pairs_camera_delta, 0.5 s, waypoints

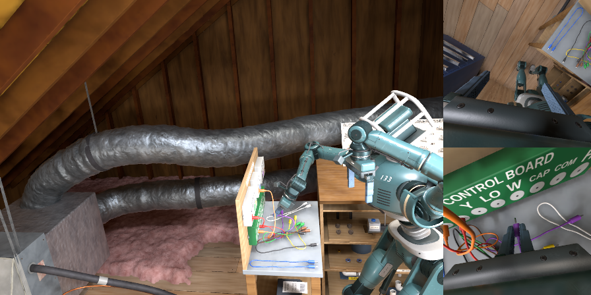R 275 335 1882, -44 76 47, 36 -34 87, 12. L 461 146 1248, 11 94 32, -14 -31 94, 110. Base. Camera 1038, -11 -94 -32

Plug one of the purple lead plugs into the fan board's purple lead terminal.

R: position x=-37 y=+5 z=-11 rotation rx=-0.9 ry=-8.7 rz=-2.5 grip=-12 | L: position x=+0 y=+0 z=+0 | base forward=+0 left=+0 turn_left=+0.0
